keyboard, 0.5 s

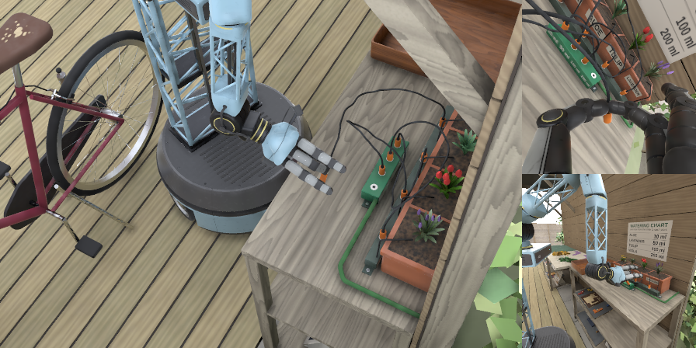R 56 1378 922, 83 46 -32, 9 -67 -74, 0, tips 0 -12 159, 30 96 175, 0 7 162, -30 96 176. Camera 1506, -7 83 55, 100 8 0

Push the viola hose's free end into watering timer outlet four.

> d61 r1 i29 q1 l23 thumb 0 2 -2 index 0 -2 1 middle 0 -2 -3 ring 0 -1 1
